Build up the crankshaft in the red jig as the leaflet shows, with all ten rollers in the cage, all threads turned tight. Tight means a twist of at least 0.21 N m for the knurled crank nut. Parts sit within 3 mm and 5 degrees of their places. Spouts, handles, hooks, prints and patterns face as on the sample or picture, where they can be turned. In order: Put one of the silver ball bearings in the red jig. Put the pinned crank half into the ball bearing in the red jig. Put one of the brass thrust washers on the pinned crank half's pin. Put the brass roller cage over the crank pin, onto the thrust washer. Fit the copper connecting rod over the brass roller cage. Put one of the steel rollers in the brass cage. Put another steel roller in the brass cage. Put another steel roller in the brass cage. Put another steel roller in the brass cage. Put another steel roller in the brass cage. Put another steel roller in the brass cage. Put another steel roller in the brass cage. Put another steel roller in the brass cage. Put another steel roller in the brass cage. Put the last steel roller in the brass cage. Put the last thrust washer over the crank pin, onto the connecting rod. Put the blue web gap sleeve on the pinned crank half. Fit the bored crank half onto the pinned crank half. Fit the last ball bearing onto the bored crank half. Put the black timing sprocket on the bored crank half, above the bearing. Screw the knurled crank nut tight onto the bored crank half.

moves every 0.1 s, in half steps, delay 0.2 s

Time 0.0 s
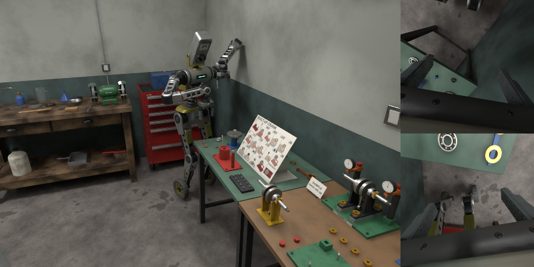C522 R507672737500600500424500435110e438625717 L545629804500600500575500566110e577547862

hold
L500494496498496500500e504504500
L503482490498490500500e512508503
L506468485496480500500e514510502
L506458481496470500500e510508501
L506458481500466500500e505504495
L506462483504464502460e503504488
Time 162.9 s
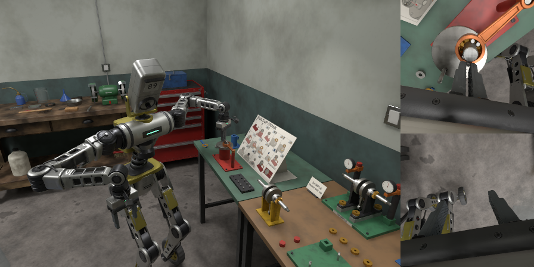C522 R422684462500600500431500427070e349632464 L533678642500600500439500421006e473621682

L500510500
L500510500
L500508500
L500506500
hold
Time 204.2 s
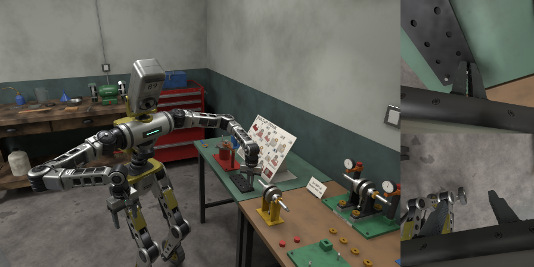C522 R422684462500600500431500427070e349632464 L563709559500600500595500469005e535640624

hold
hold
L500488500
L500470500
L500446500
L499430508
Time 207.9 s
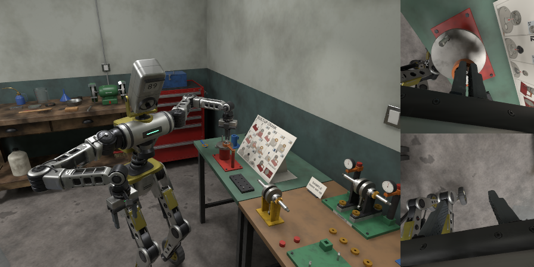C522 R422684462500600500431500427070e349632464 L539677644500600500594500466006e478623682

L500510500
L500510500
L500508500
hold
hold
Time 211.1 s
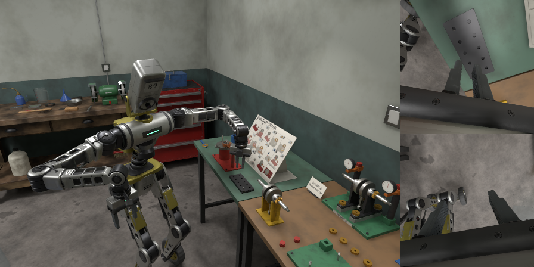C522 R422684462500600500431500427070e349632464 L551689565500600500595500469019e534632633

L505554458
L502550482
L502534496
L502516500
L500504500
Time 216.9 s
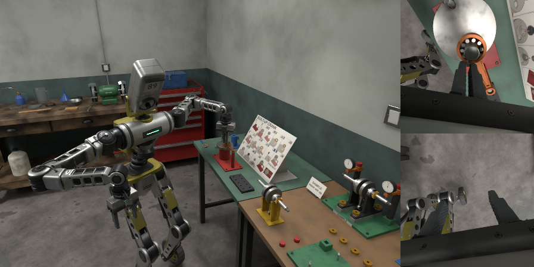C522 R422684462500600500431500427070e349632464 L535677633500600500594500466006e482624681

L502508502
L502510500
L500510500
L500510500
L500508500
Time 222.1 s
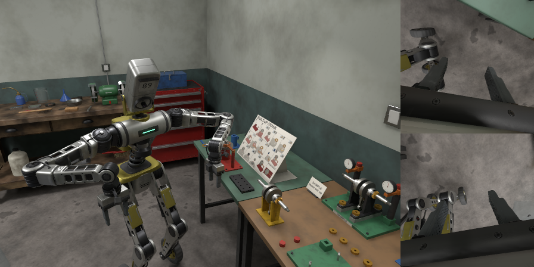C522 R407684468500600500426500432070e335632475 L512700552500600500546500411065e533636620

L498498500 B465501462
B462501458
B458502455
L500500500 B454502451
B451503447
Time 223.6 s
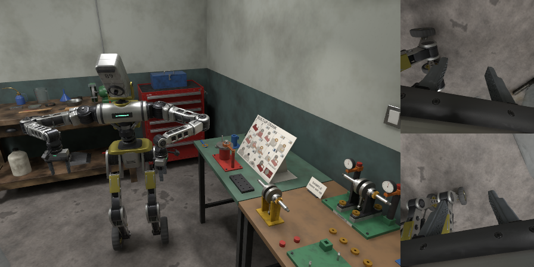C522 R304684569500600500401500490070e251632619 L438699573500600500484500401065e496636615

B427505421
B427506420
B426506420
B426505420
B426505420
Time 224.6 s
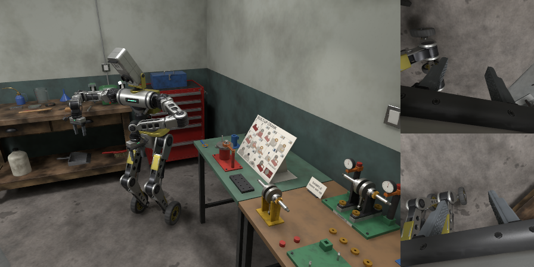C522 R281684706500600500413500549070e267632777 L393699632500600500430500429065e465636633

B430505425
B432505426
B434504428
B436504430
B438504433
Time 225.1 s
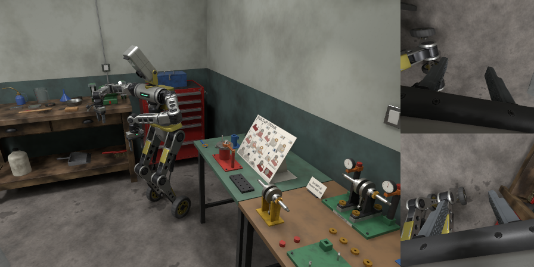C522 R300684769500600499431500572070e306632841 L386699666500600500412500452065e455636647

B440504436
B443503438
B446503441
B449503445
B452502448
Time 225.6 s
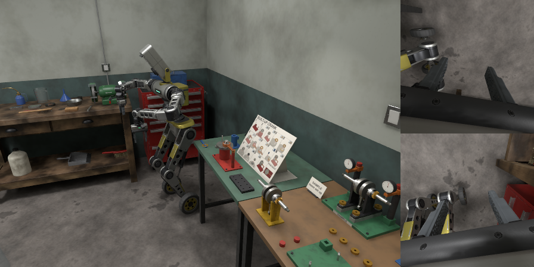C522 R330684817500600499450500587070e353632885 L388699696500600500403500474065e450636660

B456502452
B459502456
B463501459
B466501463
R498500500 L500500500 B470501468
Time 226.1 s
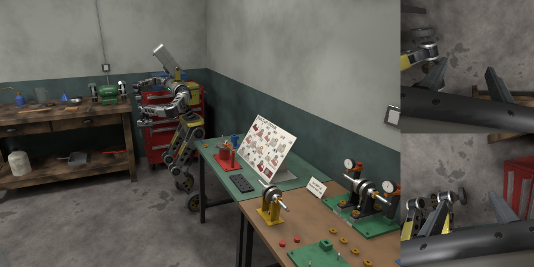C522 R359684846500600500467500594070e394632910 L394699717500600500400500492065e449636671

B474501472
L500500498 B478500476
B482500481
R500500498 B487500486
L500502498 B491500490
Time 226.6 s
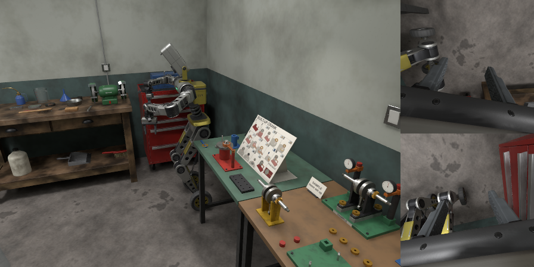C522 R378684861500600500477500597070e419632920 L400699729500600500400500503065e449636677

R498500498 B495500494
hold
hold
hold
hold
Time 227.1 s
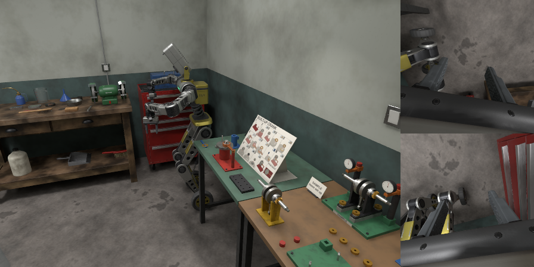C522 R381684863500600500478500598070e423632921 L401700730500600500400500505065e449636678

hold
B500500502
B500500507
B500500516
B501500525
R500500498 B501500533
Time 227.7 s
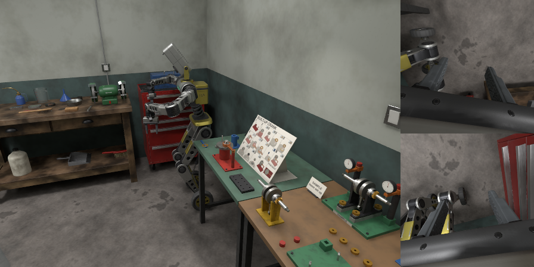C522 R380684861500600500477500597070e421632920 L402700729500600500400500503065e452636677

R498500498 L500500498 B501500541
B502500549
B502500556
B502500562
L502500500 B502500567
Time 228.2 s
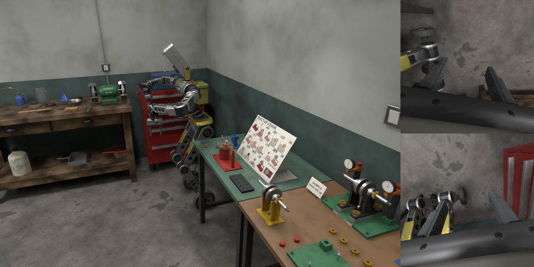C522 R371684845500600500462500593070e401632908 L413699718500600500401500488065e473636674

B502500572
R500500498 B502500576
B502500578
B503501580
B503501581
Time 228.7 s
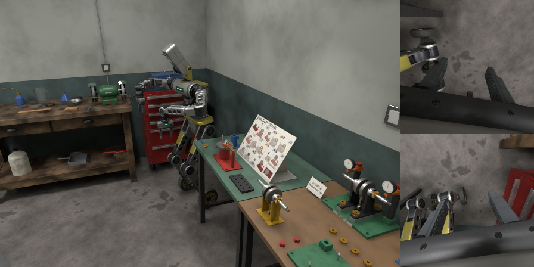C522 R363684814500600500439500579070e373632882 L438699703500600500408500461065e508636677

B502500580
B502500579
B502500577
B502500574
B502500570
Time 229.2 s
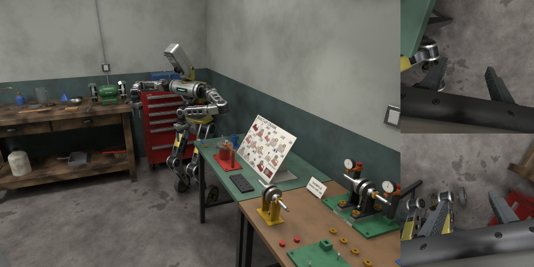C522 R364684778500600500418500557070e353632846 L469699695500600500424500435065e543636691

B502500565
B502500559
B502500552
B502500545
R498500502 B501500538
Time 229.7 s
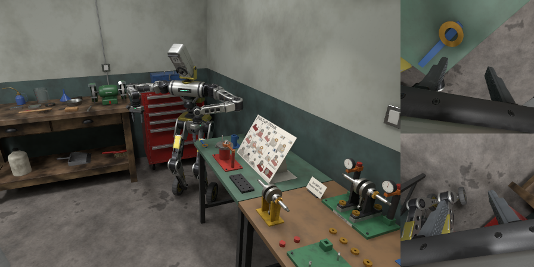C522 R372684749500600500406500534070e345632814 L495700695500600500442500418065e567636709

L498500500 B501500530
R500500502 B500500521
B500500512
R500500502
hold
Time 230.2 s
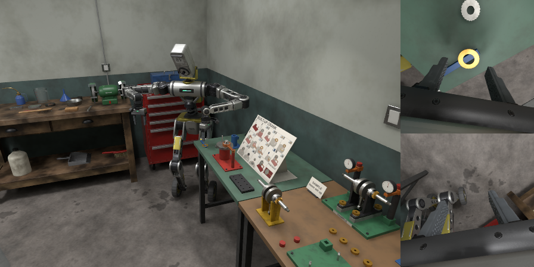C522 R379684737500600500403500523070e344632800 L507700698500600500452500412065e575636719

hold
hold
L494510499
L486520498500498500500
L484528496500496500500
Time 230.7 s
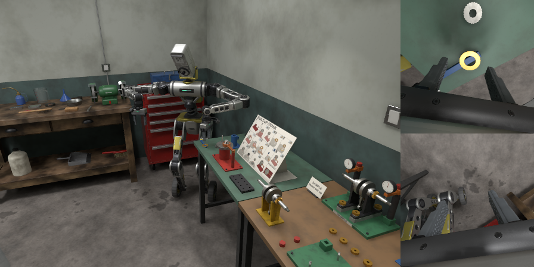C522 R379684737500600500403500523070e344632801 L507700698500600500453500412065e575636718

L484532496
L492524499
L498512500
L500506500
hold
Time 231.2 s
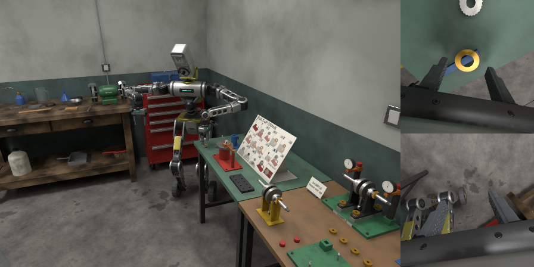C522 R379684737500600500403500523070e344632801 L503706697500600500454500411065e572640717

hold
hold
L500510500
L502520500
L502526500
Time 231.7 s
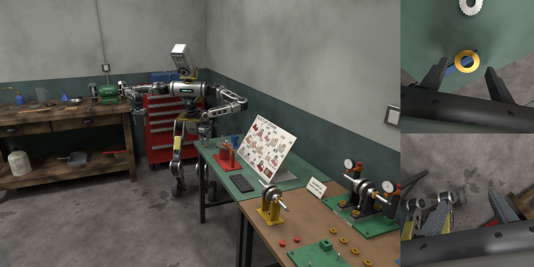C522 R379684737500600500403500523070e344632801 L503709697500600500454500411065e572640717

L500524500
L500514500
hold
L500500500
L500500500500498500477
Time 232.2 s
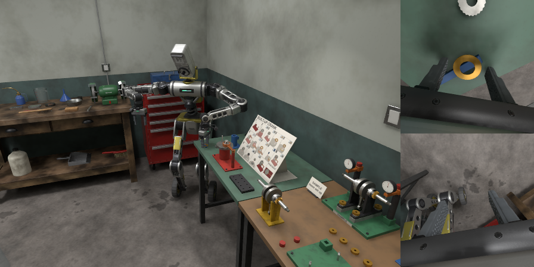C522 R379684737500600500403500523070e344632801 L504712697500600500454500411065e571642717

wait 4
L500500500500500500496
hold
hold
L500488500
L500472500
L503450494
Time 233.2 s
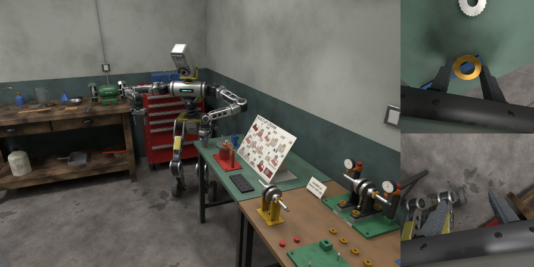C522 R379684737500600500403500523070e344632801 L504712697500600500455500411045e571642717

L508432485500498500500
L518424470500492500500
L528424453500488500500
L536426440502484500500e510464503
L538430436502482500500e506464501
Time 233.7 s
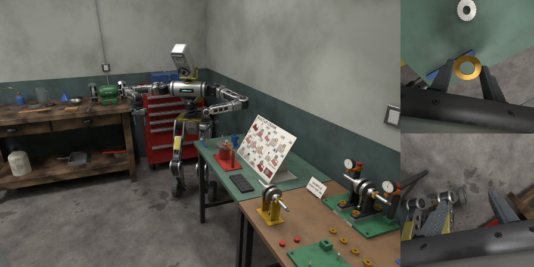C522 R379684737500600500403500523070e344632801 L507696692500600500459500409045e574635718

L539432432500482500500
L541436431498482500500
L541440427498482500500
L544448425500482498500
L546458419500480498500
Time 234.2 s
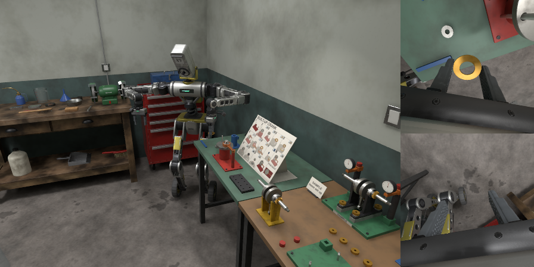C522 R379684737500600500403500523070e344633801 L517677674499600500474500403045e574627717

L549466415498478500500
L551476414498478500500
L551486414498478500500
L546504419498478498500
L539522430498482498500
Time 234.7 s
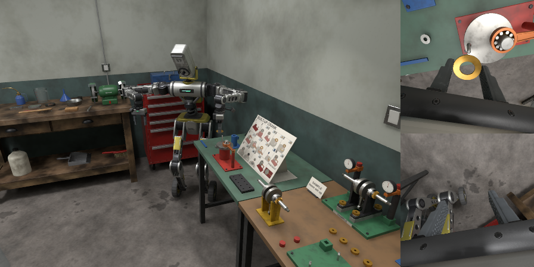C522 R379684737500600500403500523070e344633801 L532667649499600501496501400045e566623711

L526536457498490498500
L512542481498496498500
L503532494
L500516498
L500506500500500500500
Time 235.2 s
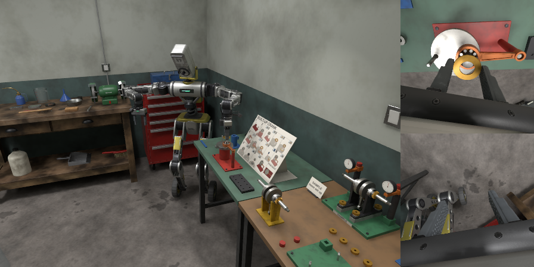C522 R379684737500600500403500523070e344633801 L538674639500600500505500400045e559626707

hold
hold
hold
L498502502
hold
L500504500
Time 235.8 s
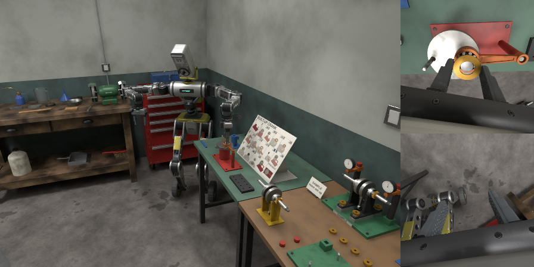C522 R379684737500600500403500523070e344633801 L537675639500600500505500400045e559626707

L500504500
hold
hold
L500500500
hold
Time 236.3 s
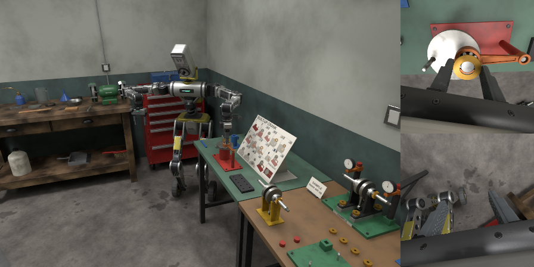C522 R379684737500600500403500523070e344633801 L537676639500600500505500400045e559626707

hold
L500502500
L500506498
L500508498
L500508500
L500508500
L500510500
L500510500
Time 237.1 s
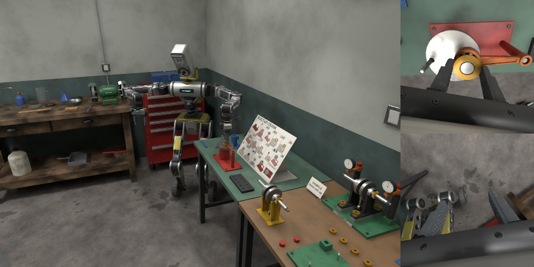C522 R379684737500600500403500523070e344633801 L537678639500600500505500400045e559627707

L500510500
L500508500
L500506500
hold
hold
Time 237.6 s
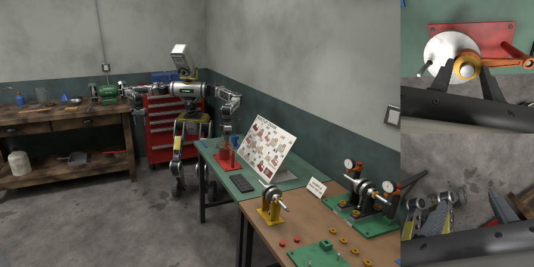C522 R379684737500600500403500523070e344633801 L537681639500600500505500400045e559628707

hold
L500500500500500502512
hold
hold
hold
hold
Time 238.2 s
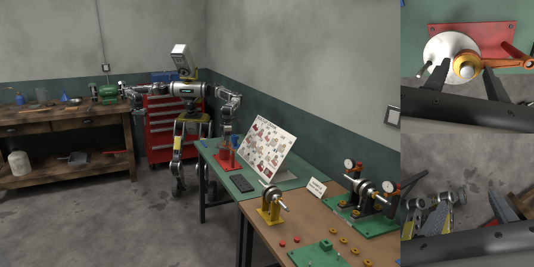C522 R379684737500600500403500523070e344633801 L537681639499600500505500400057e559628707

hold
L500486500
L500470502
L503448510
L511438528500500498480
L521462557
L529498586
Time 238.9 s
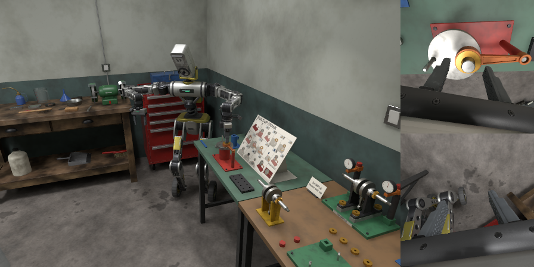C522 R379684737500600500403500523070e344633801 L538670641500600500505500400048e562624709

L534522601
L533530603
L534532601e573506580
L536532601e564500585
L533534603
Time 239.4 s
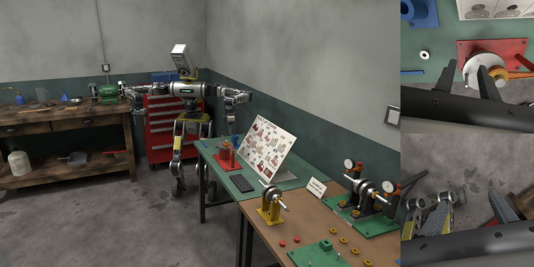C522 R379684737500600500403500523070e344632801 L546674664500600499505499400037e585627728

L533534603
L534532601
L534530601
L534530601
L536532601
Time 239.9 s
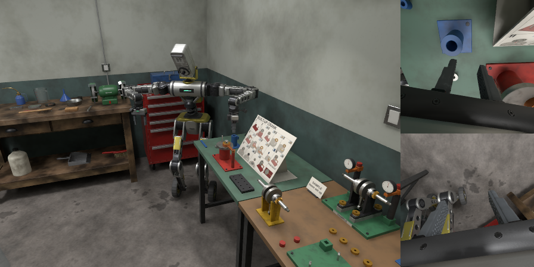C522 R379684737500600500403500523070e344632801 L556682692500600499505499400037e598626754

L536532601e511488608
L532532599502498500500e501488605
L528542584e495482588
L524552567e492482563
L515554542e494492530
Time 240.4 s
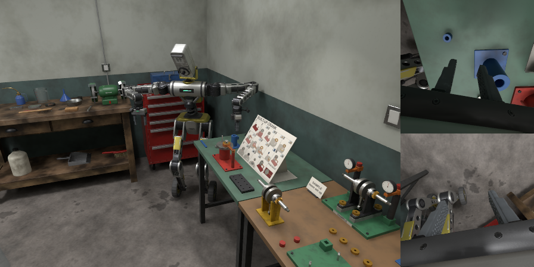C522 R379684737500600500403500523070e344632801 L565691719500600500506500400037e601622782

L508550519
L503534506
L500516500
L500506500
hold
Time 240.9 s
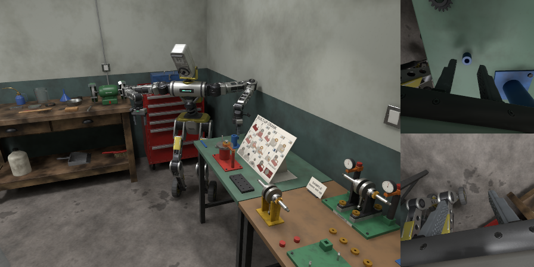C522 R379684737500600500403500523070e344632801 L568703728500600500506500400037e600620785

hold
L500508500
L500518500
L500526500500502500500
L500532500
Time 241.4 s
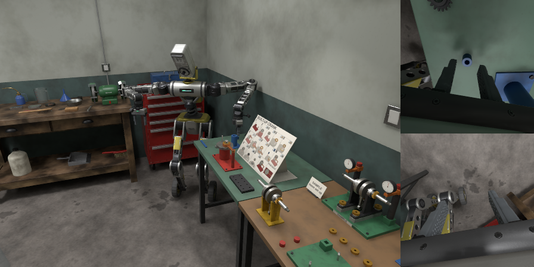C522 R379684737500600500403500523070e344632801 L568705727500600500506500400037e600620784

L500528500
L500520500
L500510502
L500504500
hold
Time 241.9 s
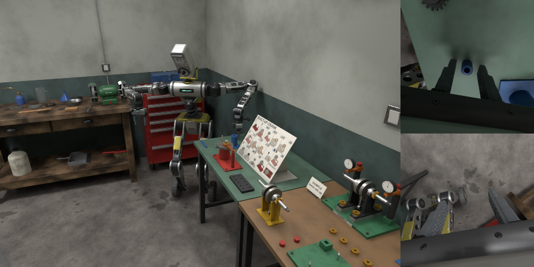C522 R379684737500600500403500523070e344632801 L568712728500600500505500400037e601621781

L500500500500500500477
hold
hold
hold
hold
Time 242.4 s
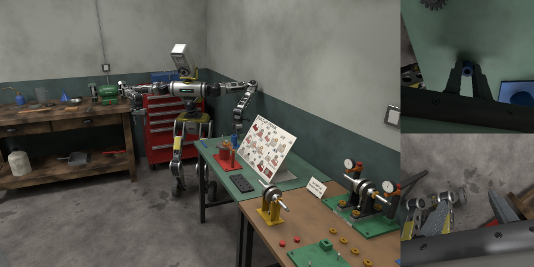C522 R379684737500600500403500523070e344632801 L568712728500600500505500400018e601621780

L500500500500500500495
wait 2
L500488500
L500472500
L498448498
L497430494e496498530
L489424476e501510510
L479428457
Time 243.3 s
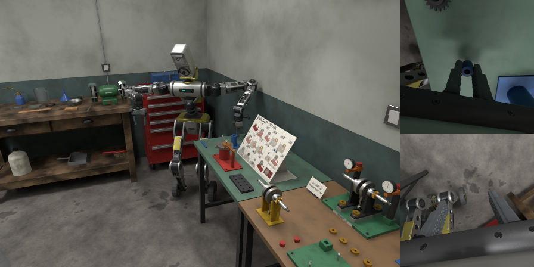C522 R379684737500600500403500523070e344632801 L568702727500600500505500400018e600620786

L468442435
L460454420
L456460414
L456460414
L458460414
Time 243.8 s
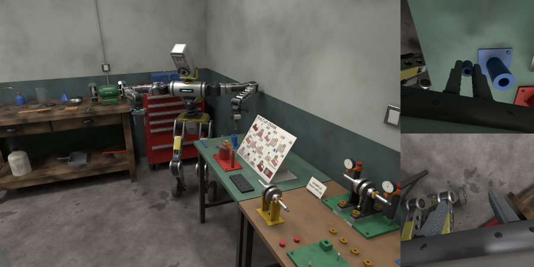C522 R379684737500600500403500523070e344632801 L560687712500600500505500400018e601624767

L458460414
L456462414
L456462414
L458460414e457496412
L459460412e450490417
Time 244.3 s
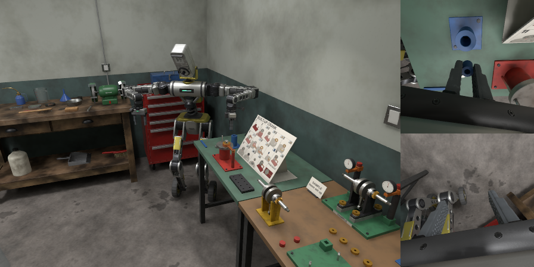C522 R379684737500600500403500523070e344632801 L548676688500600501505501400018e593627740

Re500498498 L458460414e443486422
L458464414
L460476418
L465496427
L478520453
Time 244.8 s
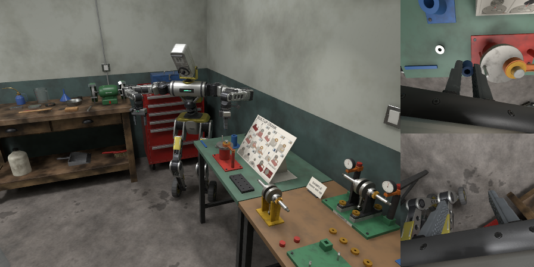C522 R379684737500600500403500523070e344632801 L535665662500600501505501400018e577624719

L491536479
L499530494
L500516500
L502506502
hold
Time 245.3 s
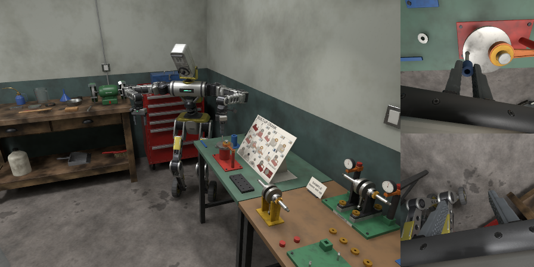C522 R379684737500600500403500523070e344632801 L532671656500600500505500400018e571626715

hold
hold
hold
L500504500
L500508500
L500510500
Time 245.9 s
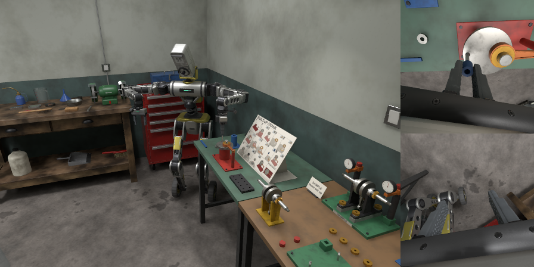C522 R379684737500600500403500523070e344632801 L532672656500600500505500400018e572626715

L500510500
L500510500
L500512500
L500512500
L500510500
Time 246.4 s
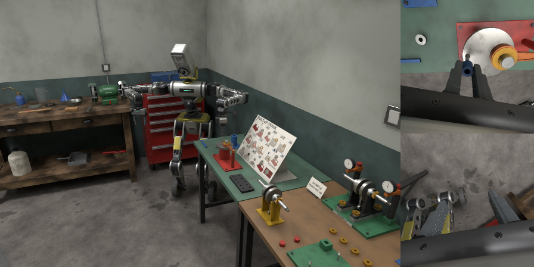C522 R379684737500600500403500523070e344632801 L532675656500600500505500400018e572627715

L500510500
L500510500
L500512500
L500512500
L500510500
